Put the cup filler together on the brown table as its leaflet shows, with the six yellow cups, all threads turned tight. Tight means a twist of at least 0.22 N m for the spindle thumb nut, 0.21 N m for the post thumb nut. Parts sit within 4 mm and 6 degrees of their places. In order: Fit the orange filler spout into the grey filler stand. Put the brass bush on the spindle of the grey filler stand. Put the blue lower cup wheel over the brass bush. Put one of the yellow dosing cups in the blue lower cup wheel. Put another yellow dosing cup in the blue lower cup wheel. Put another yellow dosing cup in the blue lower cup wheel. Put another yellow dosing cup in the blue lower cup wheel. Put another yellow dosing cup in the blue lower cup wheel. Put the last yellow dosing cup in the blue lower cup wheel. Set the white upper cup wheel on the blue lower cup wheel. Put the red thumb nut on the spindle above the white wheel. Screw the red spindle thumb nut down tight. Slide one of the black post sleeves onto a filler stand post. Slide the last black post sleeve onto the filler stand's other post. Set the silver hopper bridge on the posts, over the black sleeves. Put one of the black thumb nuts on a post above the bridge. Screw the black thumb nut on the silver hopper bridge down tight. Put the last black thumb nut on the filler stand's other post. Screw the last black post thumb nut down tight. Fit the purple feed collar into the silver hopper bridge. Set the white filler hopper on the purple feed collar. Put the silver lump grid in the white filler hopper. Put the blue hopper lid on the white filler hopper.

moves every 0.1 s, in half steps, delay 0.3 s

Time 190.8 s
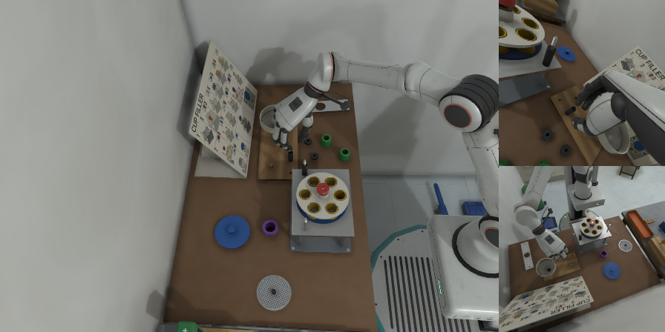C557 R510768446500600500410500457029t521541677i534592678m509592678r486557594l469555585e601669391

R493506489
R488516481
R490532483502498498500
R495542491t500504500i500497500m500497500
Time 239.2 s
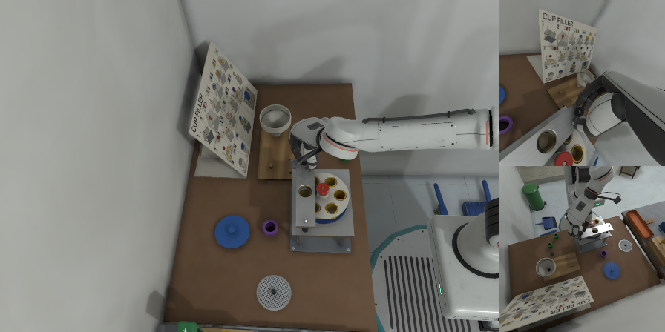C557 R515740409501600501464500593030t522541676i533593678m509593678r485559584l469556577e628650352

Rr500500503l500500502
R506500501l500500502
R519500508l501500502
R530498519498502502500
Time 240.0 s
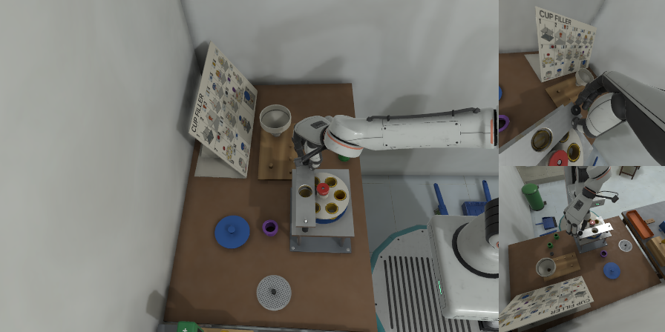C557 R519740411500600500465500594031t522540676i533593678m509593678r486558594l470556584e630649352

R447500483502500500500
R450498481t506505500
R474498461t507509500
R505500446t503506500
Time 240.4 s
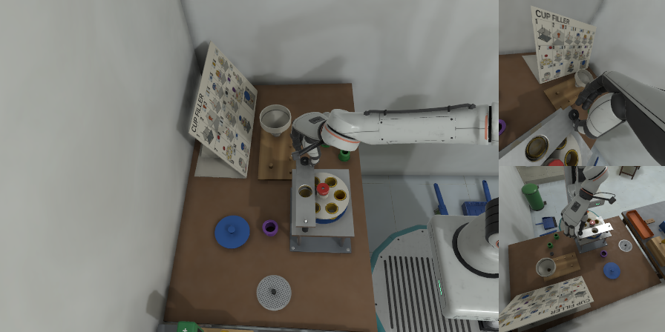C557 R516740413500600499465501594036t516535676i533593678m509593678r486557594l470555584e626650353

R539498472t500501500
R560498506t499499500
R570502523l500500501
R562500526t499499500m499490497
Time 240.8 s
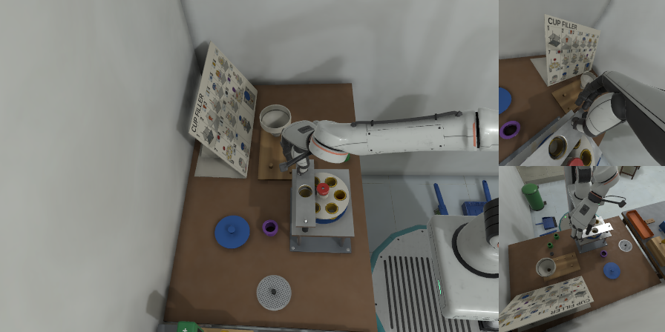C557 R510740405500600500465500594031t523541677i533593678m509593678r486557594l470555584e623650353

R524502539i498492498m500496499
R482500542i499492498m501500500
R458500522i500498500m500501501
R452500495i500500501
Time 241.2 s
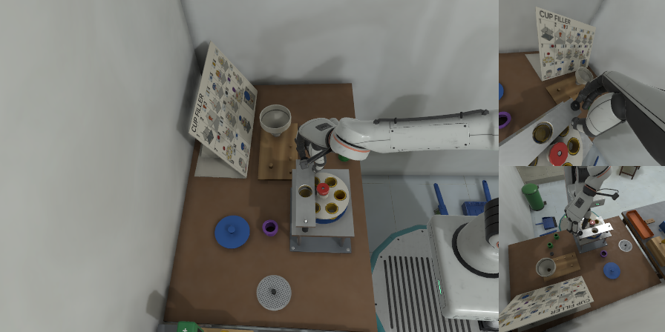C557 R522740409499600500465500594035t522540677i534599679m509593678r486557594l469555585e634649350

R449498485m500501500
R450498479t507505500i500501500
R472498461t507509499
R505500448t503506499
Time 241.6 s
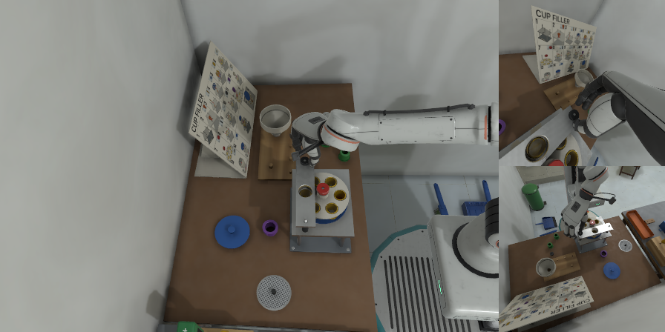C557 R516740413500600499465501594036t516535677i534592678m509593678r486557594l469555585e626650353

R539498472t500501499
R560498506t499499500
R570500523m499494498
R562500528m499490497
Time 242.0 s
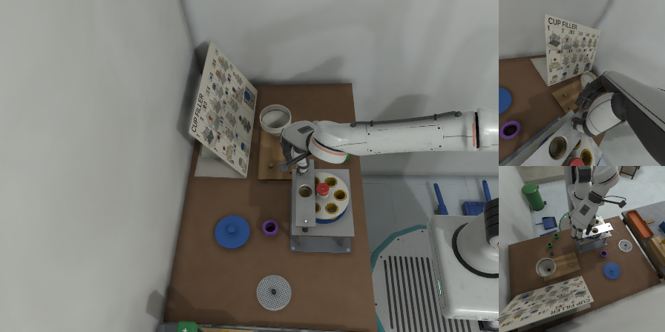C557 R509740407500600500465500594032t522540677i533593678m509594678r486557594l469555585e623650353

R526502539i498492498m499496499
R484500543i499492498m500499500
R460502522i500498500m500501501
R450500495i500500501
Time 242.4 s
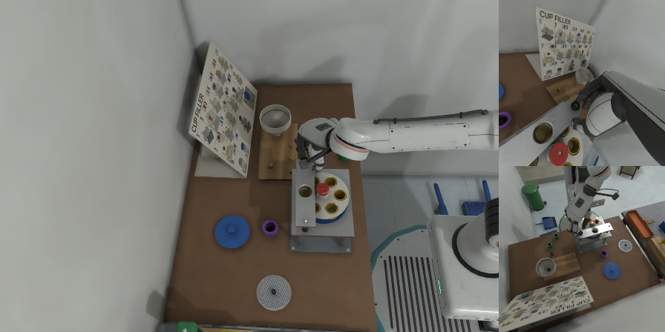C557 R522740409499600500465500594035t522539677i535599679m509593677r486557594l469555585e634649351

R447498485
R450498481t506505500i500501500
R476500461t506510499
R507500446
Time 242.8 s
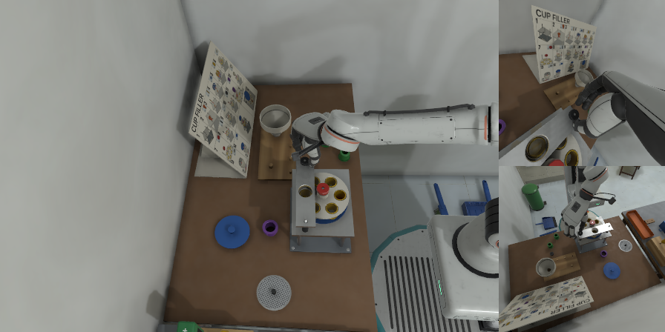C557 R515740413500600499465501594036t516535677i534592678m509593678r486557594l469555585e626650353

R539496472t500501500
R560498508t499499500
R572502523
R562500526t499499500m499490497
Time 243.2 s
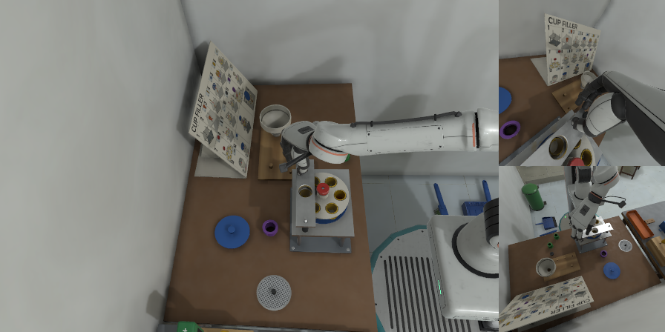C557 R510740405500600500465500594031t522541677i534593678m509593678r486557594l469555585e623650353

R524500539i498492499
R484500543i499491498m500500499
R460502522i500498499m500502500
R450500495
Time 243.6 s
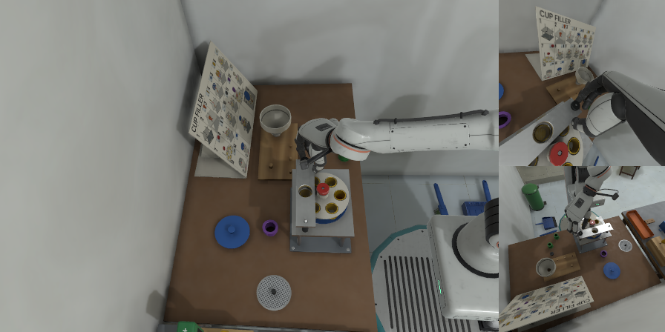C557 R522740409499600500465499594035t522540677i535600679m509593678r486557594l469555585e634649350

R447498485i500502501
R450498481t507505500
R473500463t507509499
R507500448t503506499
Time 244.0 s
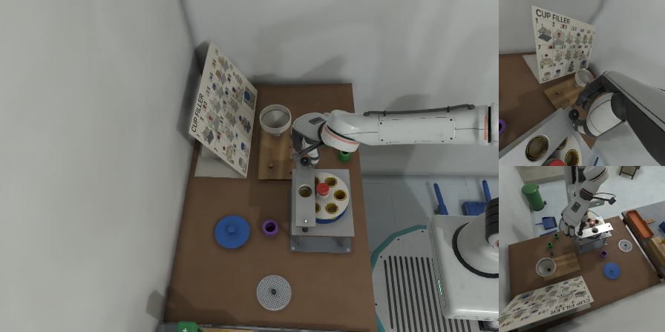C557 R515740413500600499465501594036t515535677i534592677m509593677r486557594l469555585e626650353

R539496470t500501500
R560496506t499499500
R570502523m499493499
R562500526t499499500m499490498
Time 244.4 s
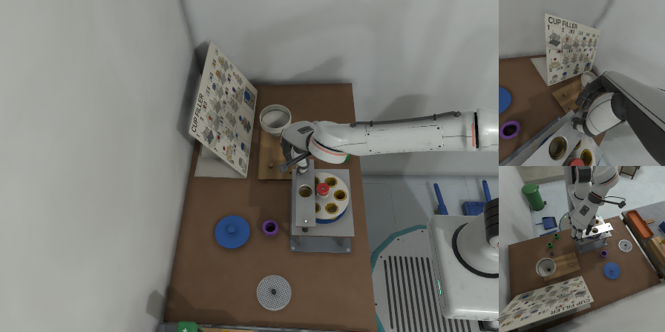C557 R510741405500600500465500594031t523541677i534594678m509594677r486557594l469555585e623650353

R526502539i498492498m500496499
R484500543i499491498m501500500
R458502522i500498499m500501500
R450500495
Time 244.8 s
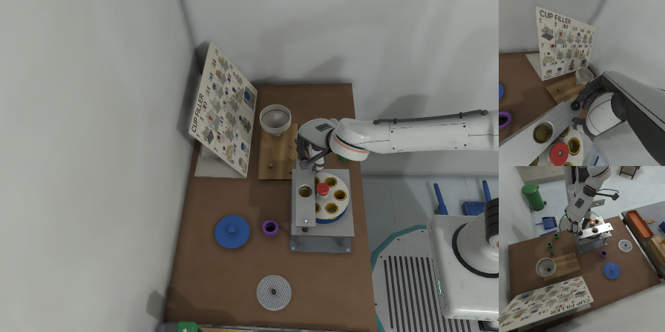C557 R522740408499600500465499594035t522540677i535600680m509593678r486557594l469555585e634649350

R447498485i500501500m500501500
R450498481t506505499
R473500463t507509499
R507500448t503505499
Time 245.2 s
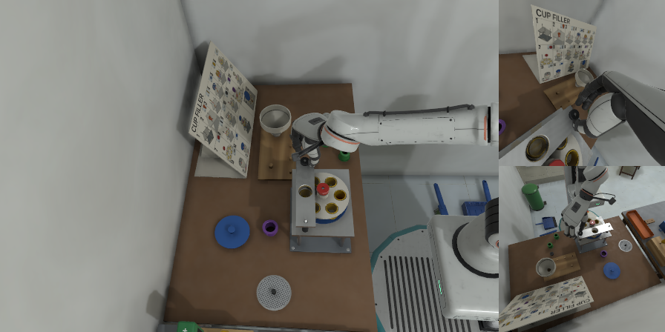C557 R516741413500600499465501594036t516535677i534592678m509593678r486557594l469555585e626650353

R539496472t500501500
R560496506t499499500
R572500523m499494498
R564500528t499499500m499490497
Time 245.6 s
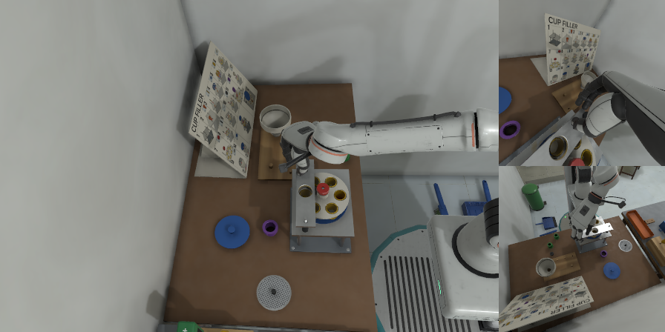C557 R510741405500600500465500594031t523541676i534593678m509594678r486557594l469555585e623650353

R526502539
R488500545i498492499m500499500
R483502532i500498500m500501501
R495500512i500501500
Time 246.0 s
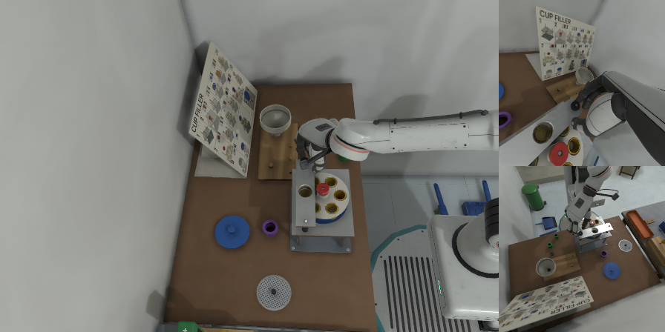C557 R522740409499600500465499594035t522540676i535599679m509593677r486557594l469555585e634649350

hold
Ri500501500
hold
hold
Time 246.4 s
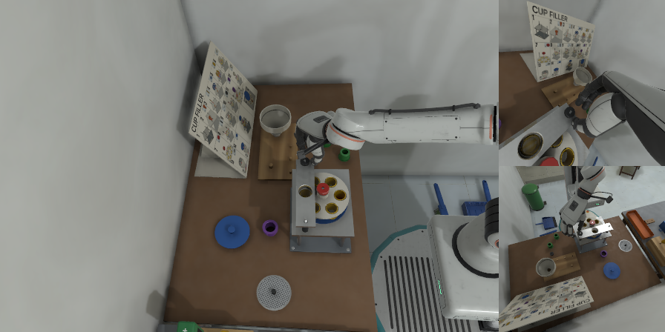C557 R520741415500600499465501594031t522540676i534592678m509593678r486557594l469555585e630649352

R487498493
R467498485
R451500483
R445500487
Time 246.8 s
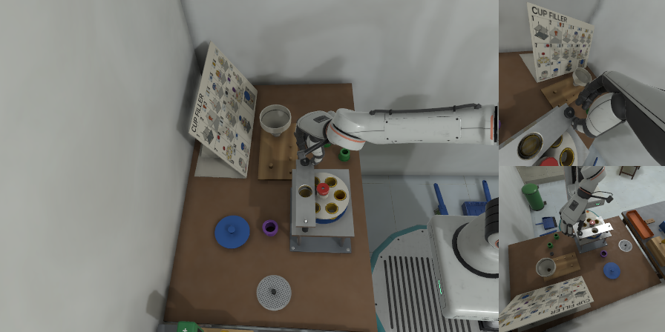C557 R520741415500600500465500594032t522540676i534593678m509593678r486557594l469555585e630649352

R458500474t507507500
R489500451t505509499
R524498456t501503500
R551496491t499500500
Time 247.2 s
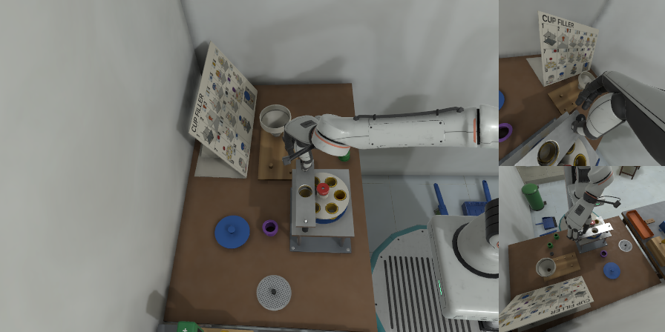C557 R510741411500600500465500594036t520535677i534593678m509593678r486557594l469555585e623651354

R566500519
R574502523t499499500m499491497
R547500533m499492497
R504500545i498490499m500499500
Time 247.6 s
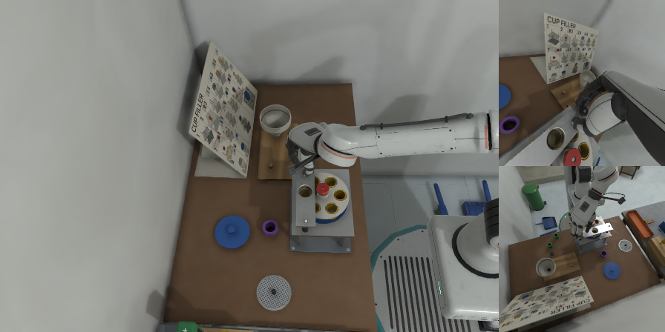C557 R515740406500600501465499593035t522540677i534593678m510601680r486557594l469555585e627650352

R468502535i499495499
R453502507i500499500
R451500487i500501500m500501500
R445498485
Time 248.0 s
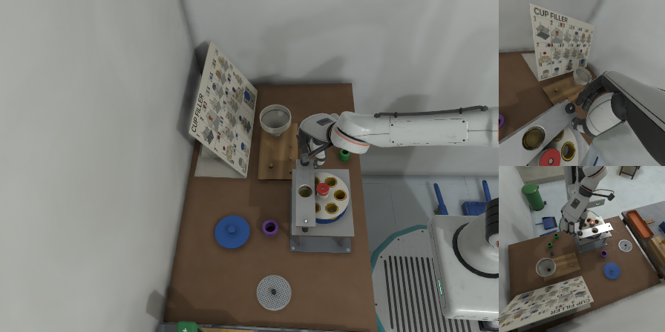C557 R520740413499600500465500594031t521540677i533593678m509592678r486557594l469555585e632649351

R461498472t507508499
R489498451t505510499
R524498456t501503500
R551498491t499499500
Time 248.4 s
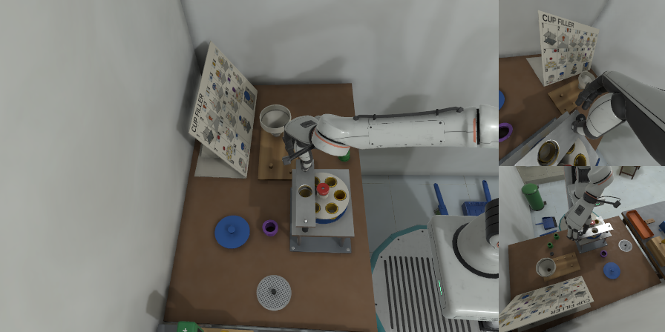C557 R510741411500600500465500594036t520535677i533593678m509593678r486557594l469555585e623651354

R566498519
R574500525m499491498
R545500533m499492498
R502502544i498490498m500498499
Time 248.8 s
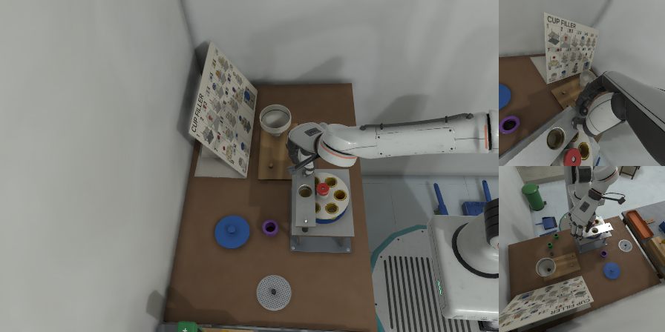C557 R513740405499600501464499593035t522541677i533593678m510601680r486557594l469555585e627650352

R468502535m500501500
R455500506i500499500
R449498487i501501500
R445498485t504502500
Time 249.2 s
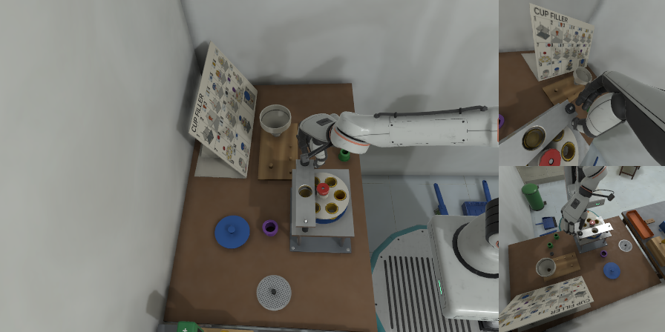C557 R521740412499600500465500594031t521540677i533593678m509591677r486557594l469555585e632649351

R459498472t507507499i500501500
R489498451t505510499
R524498456t501503500
R553498491t499500500
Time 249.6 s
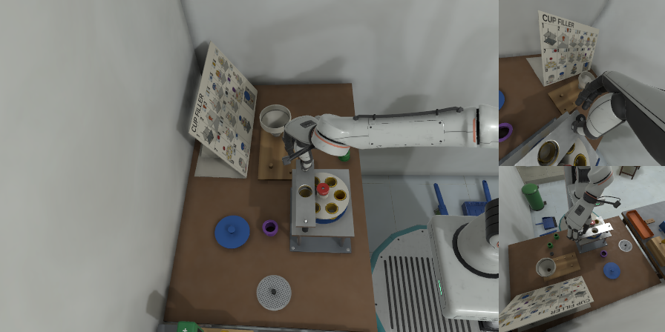C557 R510741411500600500465500594036t520535677i534593678m509593678r486557594l469555585e623651354

R567498517
R574502523m499491498
R545502533t500499500m499492498
R503502547i498490498m500498499
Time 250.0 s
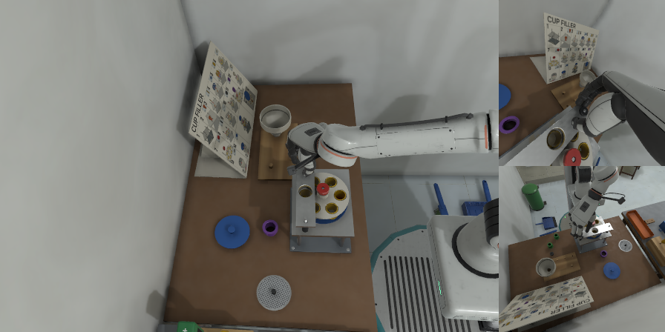C557 R515740406500600501465499593035t522541677i534593678m510601680r486557594l469555585e627650352

R468500535m500501500
R455500506i500499500
R451498487i500501500
R445498485
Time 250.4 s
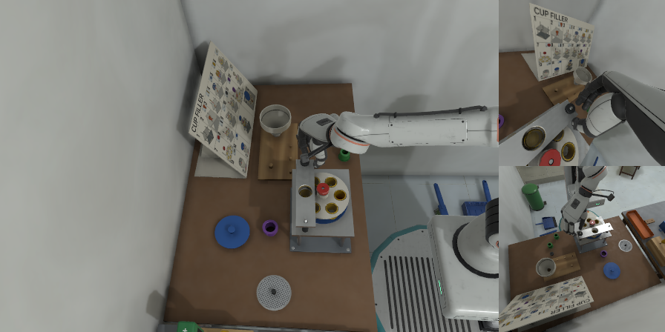C557 R521741412499600500465500594031t521540676i533593678m509592677r486557594l469555585e632649351

R458498480t508507499
R487500473t507510499
R520498478t502503500
R544496498t499499500i500501500
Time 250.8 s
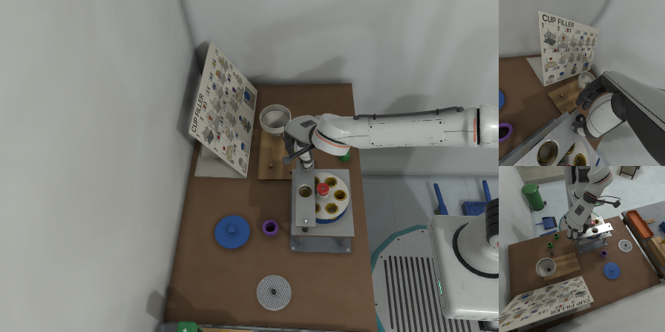C557 R510741411500600500465500594037t520535677i533593677m509593678r486557594l469555585e623651354

R541500508t498499500
R521504506t499503499i500499500m500498499r500501499l501500498
Rt499502500m500498500r500501500l501500500
R500502500t500499500i500501500m500500501
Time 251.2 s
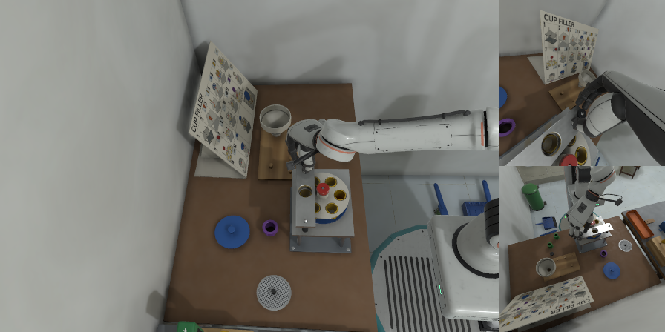C557 R514741409500600500465500594032t522540676i533594677m509593678r486557594l469555585e626650352

Rt500502500i500500501m500499500r500500499l500500499
R502502500t500506499i500498500m500497499r500500496l501500496
hold
R502500500t501510497i499494498m500495498r500500496l501501496
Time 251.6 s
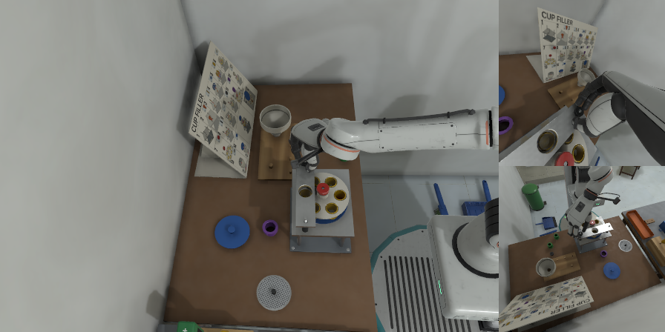C557 R516741409500600500465500594030t521542676i533594678m509592678r486557593l470555585e628650352

Rt501510498m500495499r500500496l501501496
R500496500t500506499m500497500r500501496
Rt500504499i500499500m500498500r500501496l500501497
Rt500503499r500501496l500501497
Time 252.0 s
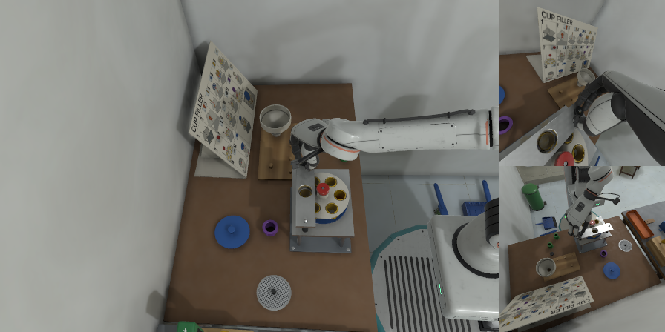C557 R516741409500600500465500594021t522547675i533590677m509588676r486557588l470556580e628650352

R502498500r500501496l500501497
Rt501511497i500495499m500495498r499502498
Rt502520494i499491498m499491496r499502499l500501499
R502498502500510500500t502522493i499490498m499490496r499502499l500501499
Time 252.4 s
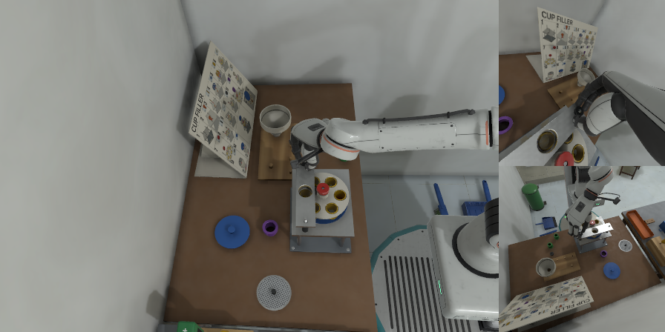C557 R516741409500600500465500594021t522547675i533590677m509588677r486558584l470557576e628650352

R500498502500522500500i499490497m499489496r500502498
R500498502500528500500t502522493l500501499
R502500500500530500500r500501498
R502500500500532498500
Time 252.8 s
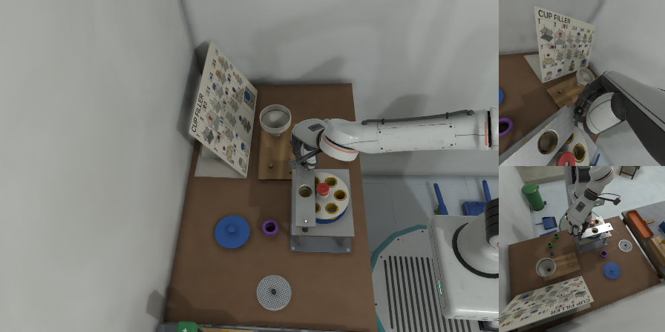C557 R516741409500600500470500595018t522548675i534588677m508586677r486560581l469559574e627650352

R502500502500530498500
R502500502500530498500
R502500502500532498500
R502500502500530498500t506522493
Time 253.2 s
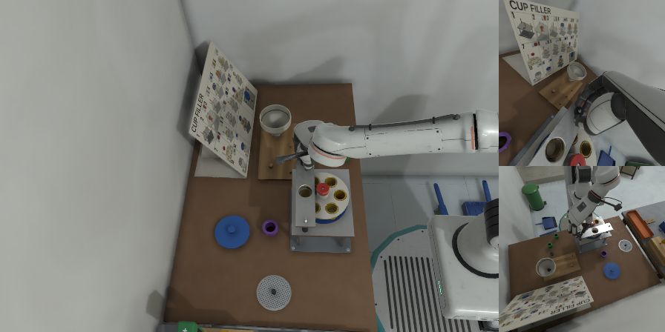C557 R515741409499600500492500600017t519548675i534587677m508587677r486561580l469560573e621651353

R502500502500530500500
R502500502498530500500
R502500502498532498500t508522493i497491498
R502500502500532498500
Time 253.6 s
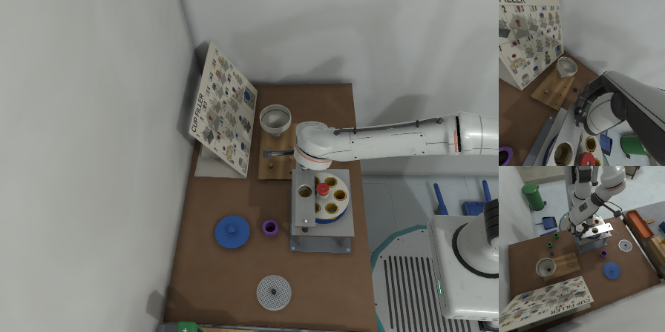C557 R515741409500600500512500599017t518549675i534587677m508586677r486561580l469560573e614653354

R502500502500530500500
R504500502500520500500t509522493
hold
hold
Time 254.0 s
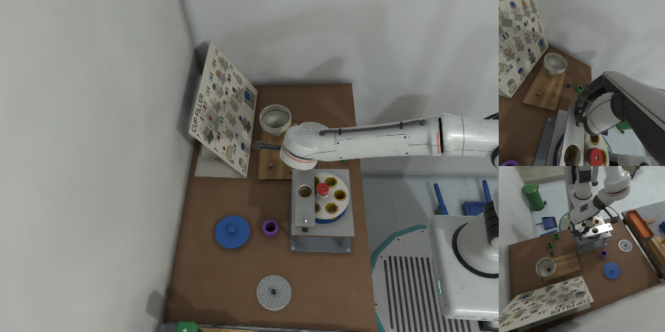C557 R515741409499600500537500593016t518549675i534587677m508586677r486561580l469560573e607655355

Rt511523493
hold
hold
R504500502498514500500
R504500502498526500500
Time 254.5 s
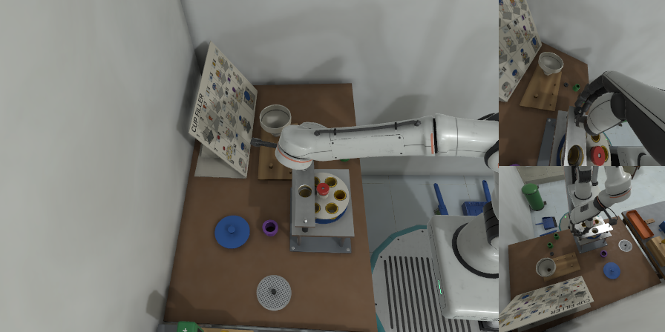C557 R515741409499600500542500591017t518549675i534587677m508586677r486561580l469560573e605656356

R502502502500530498500
R504502502500530498500
R504502502500530498500t511523492i498489496
R504502504500530500500
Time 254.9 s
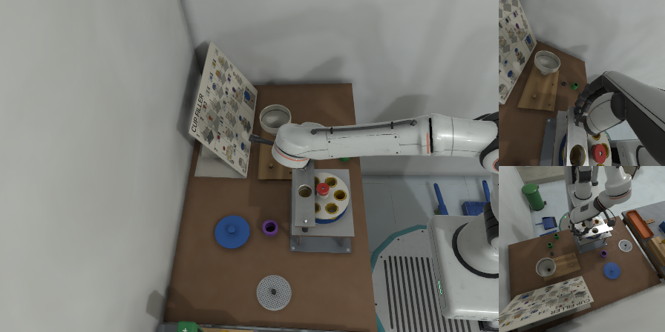C557 R515741409499600500548501588017t519549676i534588678m508586677r486561580l469560573e602657356

R504502504498530500500
R504500504498530500500
R504500504500530498500t513523492i497489496
R502500504500526498500
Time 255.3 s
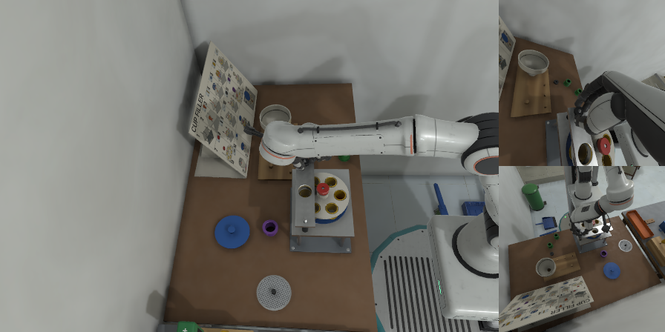C557 R515741409500600501565500576016t518549676i534587677m508586677r486561580l469560573e596660358

R501502506500516500500
Rt514523491m500494497
hold
R501500506500502500500
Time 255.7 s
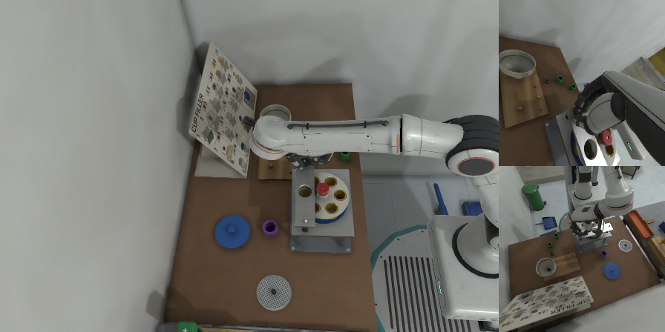C557 R515741408500600500581500559015t518549675i534588677m508583676r486561580l469560573e591664360

hold
Rt515523492i497487496
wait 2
R502498500500500500500
hold
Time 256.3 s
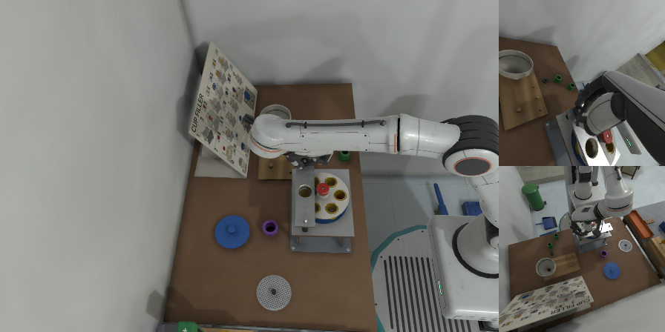C557 R515741408500600500582500557016t518549675i534588677m508583676r486561580l469560573e590664360

Rt506523492
hold
Rt503514496i498492498m500496499
Rt501502500i500499500m500499500
Rt500499500i500501500m500501500
Rt500499500i500501500m500501500
Rt501499500i500502500m500502500
Rt501498500i500502500m500503500
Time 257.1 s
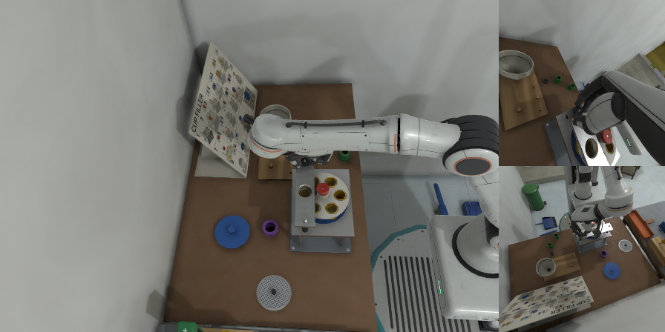C557 R515741408500600500582500557018t526547676i534589678m508584677r486561580l469560573e590664360

Rt501497499i500503499m500504499
Rt500498499
Rt498497500i499500500m500503501r500500504l500500503
Rt496497501i500499501m501503502r500496508l501497507
Rt496497501i500499501m501503502r500498505l502495506
Rt497498501r500497506l501498506
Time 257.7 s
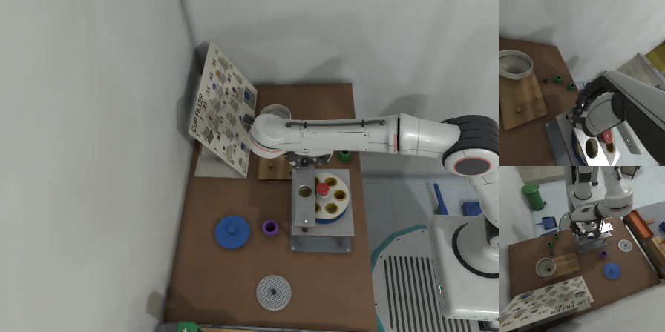C557 R515741408500600500582500557025t527544676i534593677m508589676r486561580l469560573e590664360

Rr500498505l500501504
Rm500501500l500501504
Rr500500503
Rr500501502
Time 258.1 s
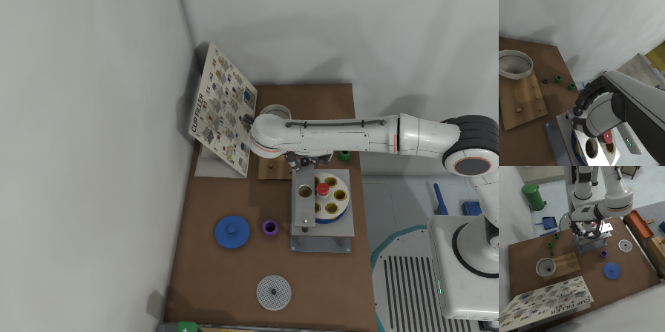C557 R515741408500600500582500557031t523540676i534593678m509592678r486558586l470555579e590664360

Rr500501502l501499501
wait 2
R502496504
R501492506
R504494504500486500500i500501500
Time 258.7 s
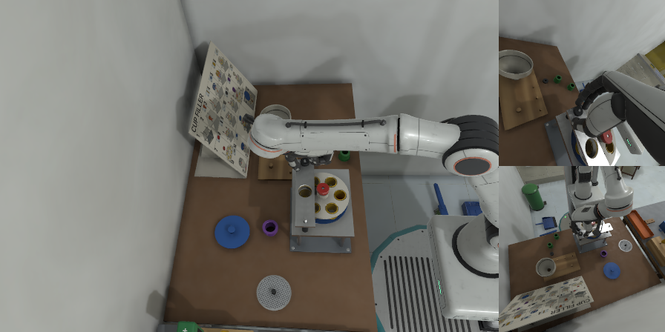C557 R515741408500600500582500557032t522540677i534593678m509593678r486557593l470556584e590664360

R502498500500472500500
R502498498500466500500
R502496498500466500500
R502496498500466502500
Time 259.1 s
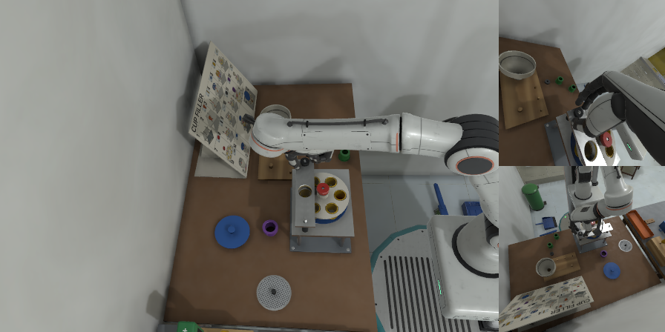C557 R515740409500600500578500563032t522540677i534593678m509593678r486557594l470556584e591664360

R502498498502466502500
R502498498502466500500
R502496498500466500500
R504496500500466502500
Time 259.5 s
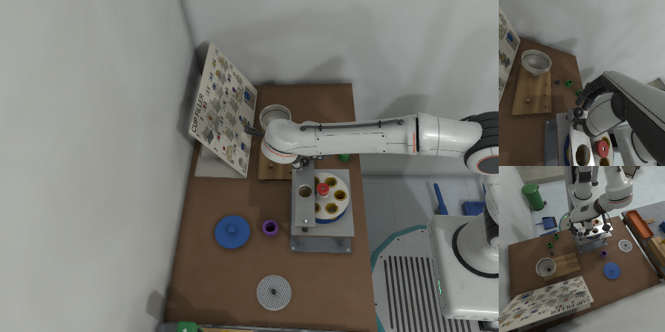C557 R515740409500600499562500579032t522540677i534594678m509593678r486557594l470556584e598660358

R504496500500464502500
R504496498500464502500
R502498500502466502500
R502498500502466502500
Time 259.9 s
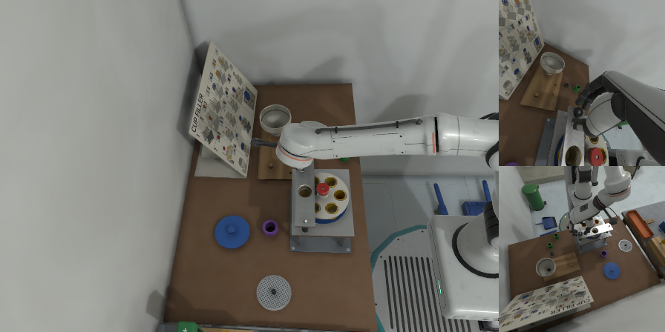C557 R515740409501600500539500592032t522540677i534594678m509593678r486557594l470556584e606656356

R504498500500466502500
R504496500500466502500
R504496500500466502500
R502496500500466502500
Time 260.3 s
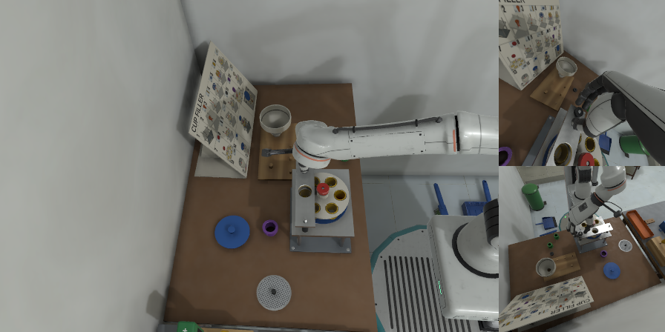C557 R515740409501600500509500600032t522540677i534594678m509593678r486557594l470556584e614653354

R502496500502466502500
R502498500502468502500
R504498500500470502500
R504500500500480502500
